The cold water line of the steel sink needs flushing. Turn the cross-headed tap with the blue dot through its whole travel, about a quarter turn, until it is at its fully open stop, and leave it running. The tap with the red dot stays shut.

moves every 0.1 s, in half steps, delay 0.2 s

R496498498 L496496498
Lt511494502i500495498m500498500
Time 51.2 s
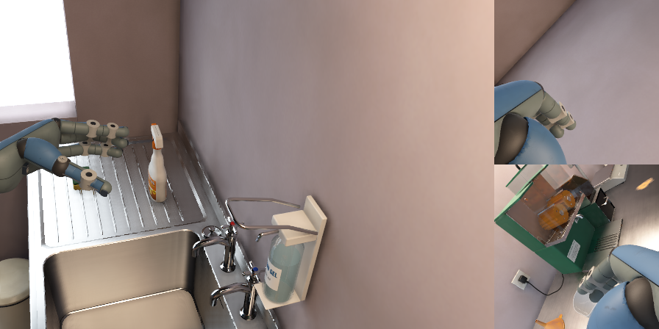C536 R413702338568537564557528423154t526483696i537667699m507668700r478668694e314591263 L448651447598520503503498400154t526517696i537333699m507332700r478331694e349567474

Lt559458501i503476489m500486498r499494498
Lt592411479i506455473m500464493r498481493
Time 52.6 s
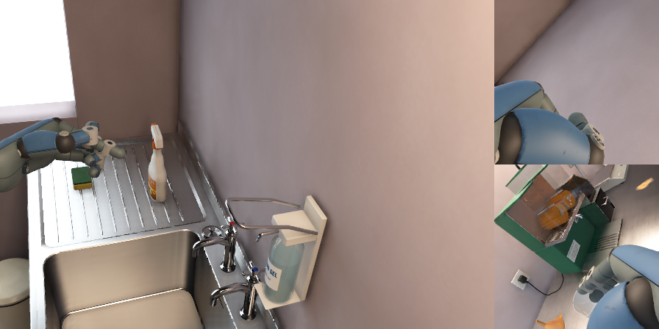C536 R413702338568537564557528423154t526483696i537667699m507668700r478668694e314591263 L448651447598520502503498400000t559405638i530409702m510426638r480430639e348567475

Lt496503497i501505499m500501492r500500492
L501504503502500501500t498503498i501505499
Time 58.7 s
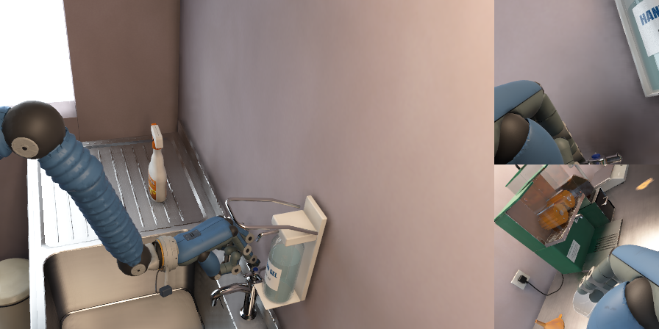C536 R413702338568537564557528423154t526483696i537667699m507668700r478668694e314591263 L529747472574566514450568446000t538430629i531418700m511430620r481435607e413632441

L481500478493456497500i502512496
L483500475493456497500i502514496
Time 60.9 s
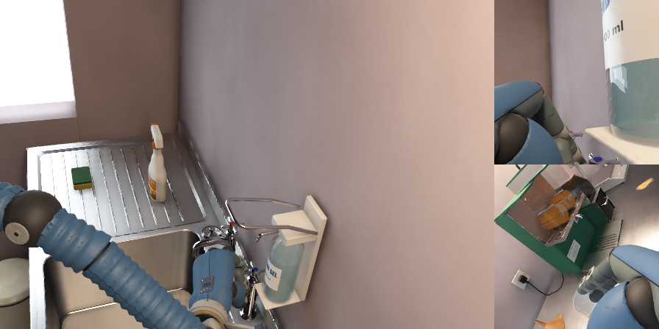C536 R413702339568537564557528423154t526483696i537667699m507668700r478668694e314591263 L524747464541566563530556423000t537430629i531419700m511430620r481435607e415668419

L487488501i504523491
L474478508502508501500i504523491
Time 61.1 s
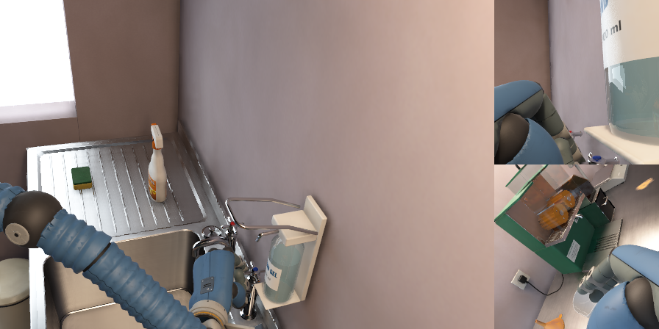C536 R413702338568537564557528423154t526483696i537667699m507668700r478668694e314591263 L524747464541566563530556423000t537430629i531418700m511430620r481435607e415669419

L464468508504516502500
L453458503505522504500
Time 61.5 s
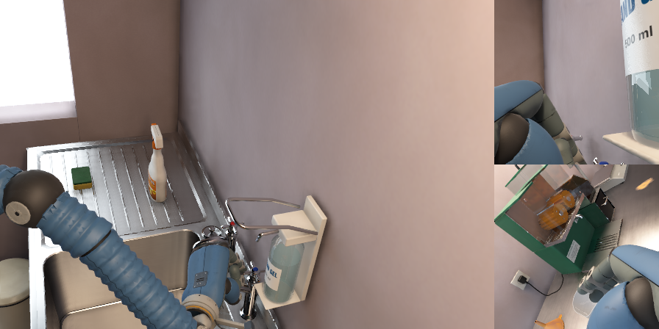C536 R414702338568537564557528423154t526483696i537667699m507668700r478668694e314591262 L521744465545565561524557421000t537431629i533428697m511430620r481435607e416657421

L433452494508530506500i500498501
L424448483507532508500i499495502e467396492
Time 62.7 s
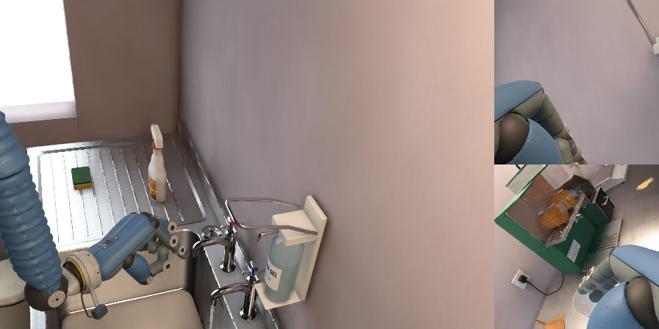C536 R413702338568537564557528423154t526483696i537667699m507668700r478668694e314591263 L483721452568563536476567430000t537430629i532423699m511430620r481435607e396603419

hold
hold
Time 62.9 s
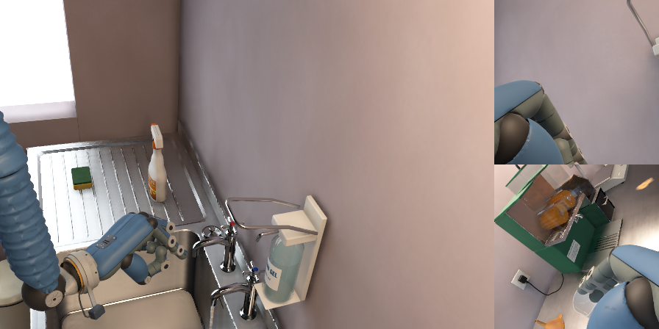C536 R413702338568537564557528423154t526483696i537667699m507668700r478668694e314591263 L483721451568563537476567430000t537430629i532423699m511430620r481435607e395602419

hold
hold
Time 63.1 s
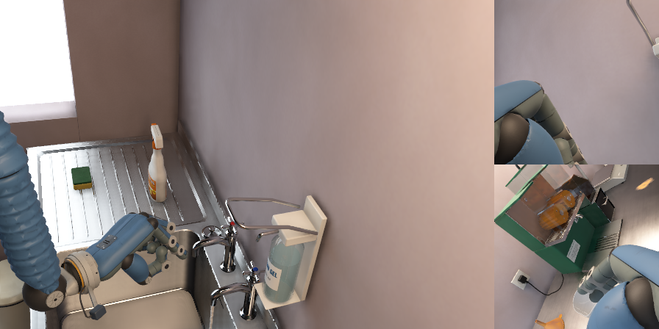C536 R413702338568537564557528423154t526483696i537667699m507668700r478668694e314591263 L483721451568564537476567430000t537430629i532423699m511430620r481435607e395603419

Lt499500508i498489503m500500504r500500501
Lt497510542i497465507m499496528r500502518
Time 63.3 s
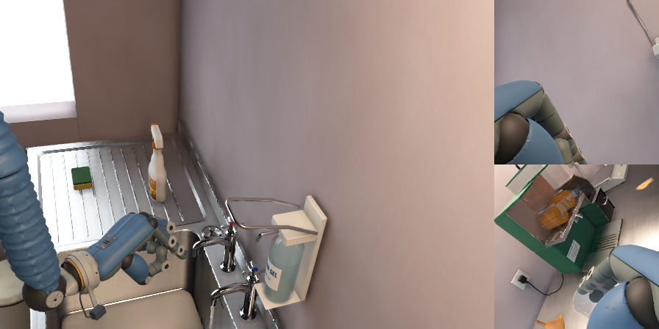C536 R413702338568537564557528423154t526483696i537667699m507668700r478668694e314591263 L483720451568564537476567430000t537430629i532423699m511430620r481435607e395602419

Lt492545567i500440506m497465563r498488555
Lt491574557i503427497m497426571r496434583
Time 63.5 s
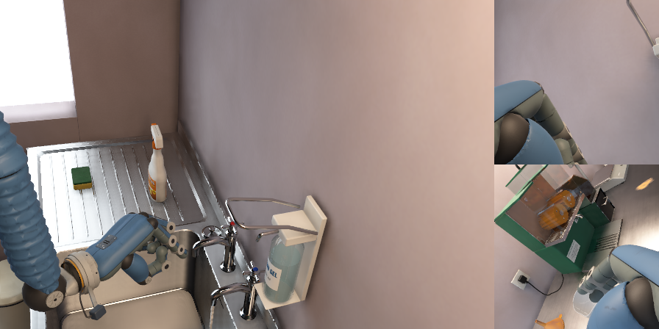C536 R413702338568537564557528423154t526483696i537667699m507668700r478668694e314591263 L483720451568564537476567430000t537430633i531417700m511430623r481436607e395602419

Lt493575525i506450495m498410547r496410566
Lt498542503i506469494m500436515r499420529
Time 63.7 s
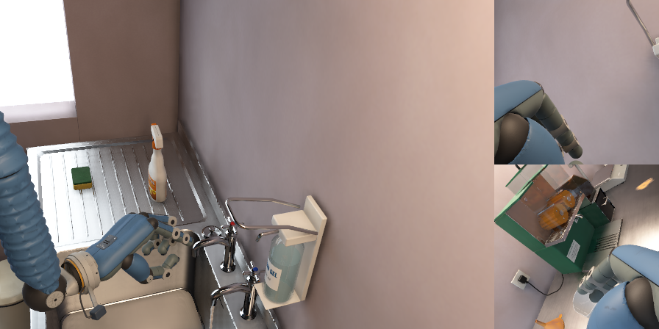C536 R413702338568537564557528423154t526483696i537667699m507668700r478668694e314591263 L483721451568564537476567430033t532454686i530376705m508413670r481433647e396603419

Lt499518497m500471500r501461502
Lt500507498m500492499r501480497
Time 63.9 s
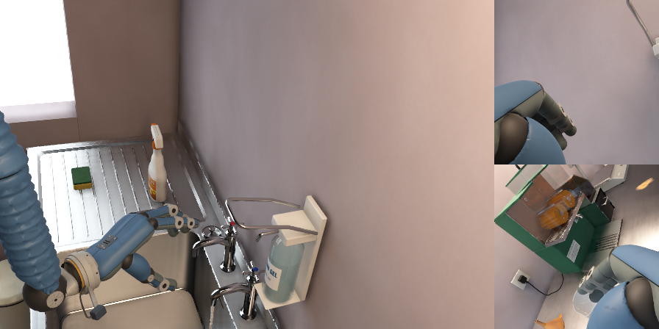C536 R413702338568537564557528423154t526483696i537667699m507668700r478668694e314591263 L483721451568563537476567430136t527506699i534340700m507349701r477364696e396603419

Lr500488498
Lt500503499
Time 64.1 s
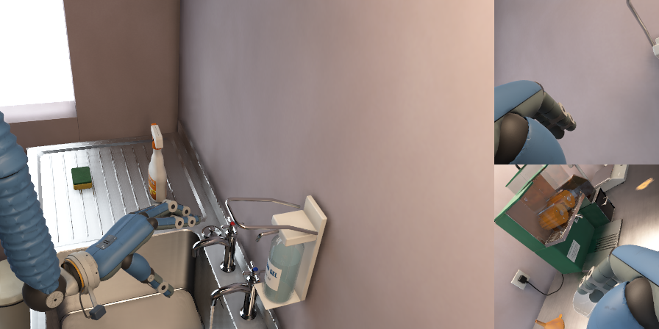C536 R413702338568537564557528423154t526483696i537667699m507668700r478668694e314591263 L483720451568563537476567430154t527514697i537335699m507334700r478342695e396603419

Lr500497500
Lr500499500
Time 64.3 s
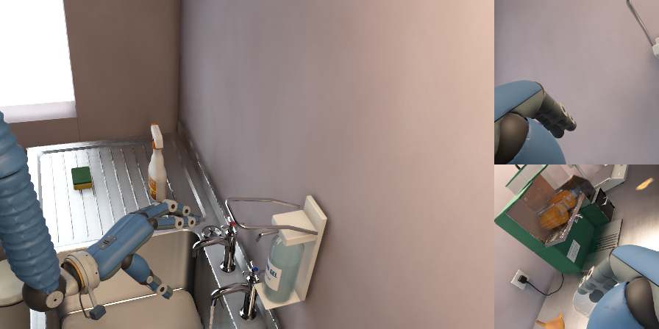C536 R413702338568537564557528423154t526483696i537667699m507668700r478668694e314591263 L483720451568564537476567430154t527517696i537335699m507333700r478333694e395603419

hold
hold
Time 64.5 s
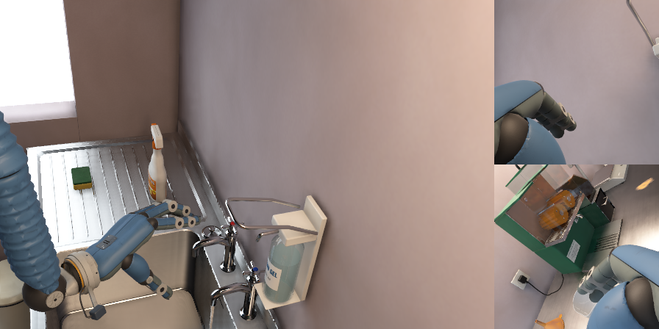C536 R413702338568537564557528423154t526483696i537667699m507668700r478668694e314591263 L483720451568564537476567430154t527518696i537335699m507333700r478332694e395602419

hold
hold
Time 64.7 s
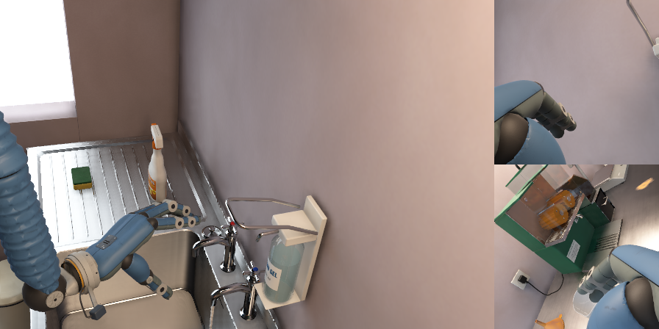C536 R413702338568537564557528423154t526483696i537667699m507668700r478668694e314591263 L483720451568564537476567430154t527518696i537335699m507333700r478332694e395602419

hold
hold
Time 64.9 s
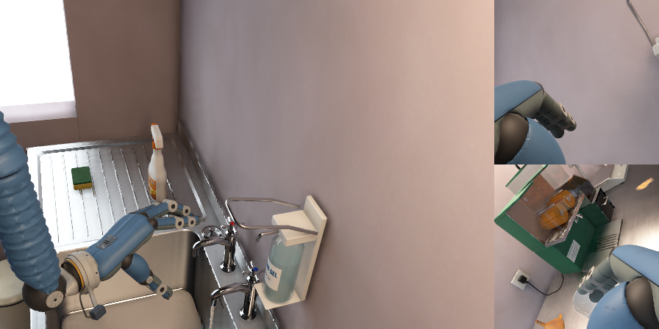C536 R413702338568537564557528423154t526483696i537667699m507668700r478668694e314591263 L483720451568564537476567430154t527518696i537335699m507333700r478332694e395602419

hold
hold
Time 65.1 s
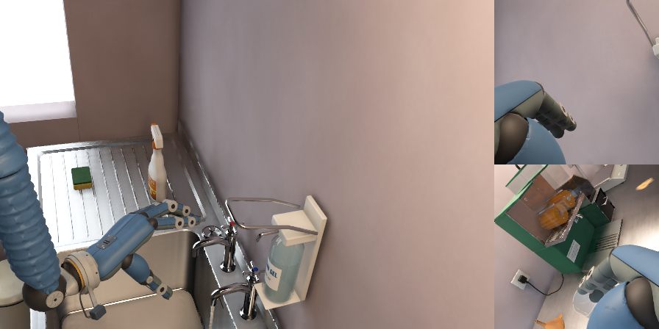C536 R413702338568537564557528423154t526483696i537667699m507668700r478668694e314591263 L483720451568564537476567430154t527518696i537335699m507333700r478332694e395602419

hold
hold
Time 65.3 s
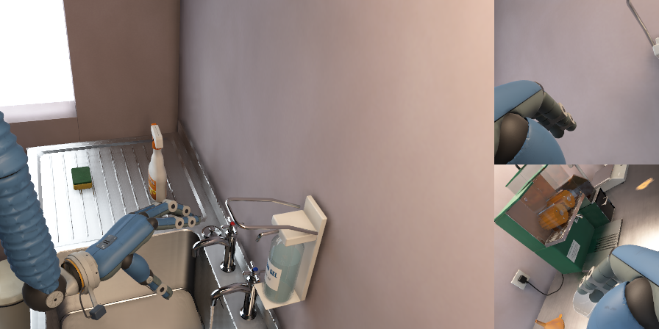C536 R413702338568537564557528423154t526483696i537667699m507668700r478668694e314591263 L483720451568564537476567430154t527518696i537335699m507333700r478332694e395602419

hold
hold
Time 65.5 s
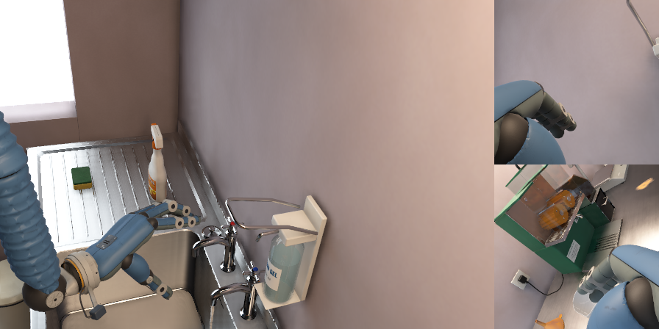C536 R413702338568537564557528423154t526483696i537667699m507668700r478668694e314591263 L483720451568564537476567430154t527518696i537335699m507333700r478332694e395602419

hold
hold
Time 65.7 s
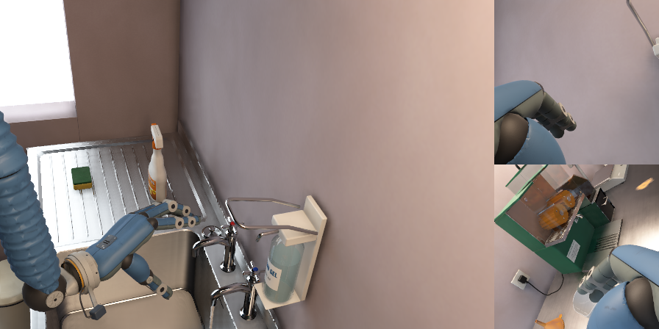C536 R413702338568537564557528423154t526483696i537667699m507668700r478668694e314591263 L483720451568564537476567430154t527518696i537335699m507333700r478332694e395602419

hold
hold
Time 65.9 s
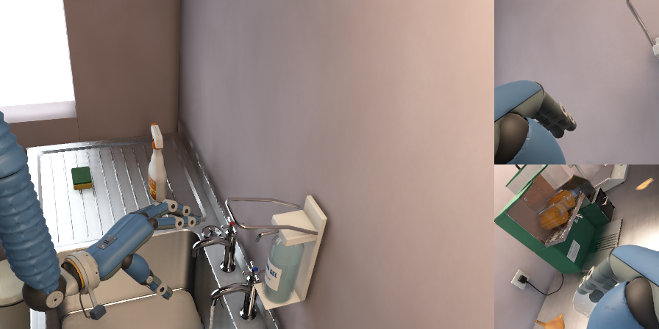C536 R413702338568537564557528423154t526483696i537667699m507668700r478668694e314591263 L483720451568564537476567430154t527518696i537335699m507333700r478332694e395602419

hold
hold
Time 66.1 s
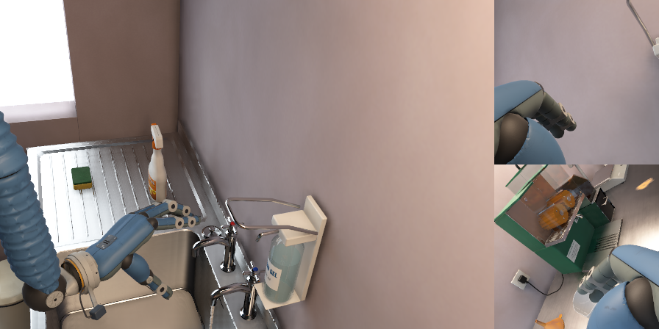C536 R413702338568537564557528423154t526483696i537667699m507668700r478668694e314591263 L483720451568564537476567430154t527518696i537335699m507333700r478332694e395602419

hold
hold
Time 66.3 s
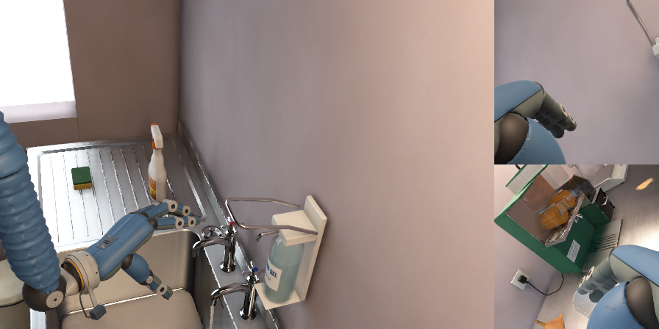C536 R413702338568537564557528423154t526483696i537667699m507668700r478668694e314591263 L483720451568564537476567430154t527518696i537335699m507333700r478332694e395602419

done
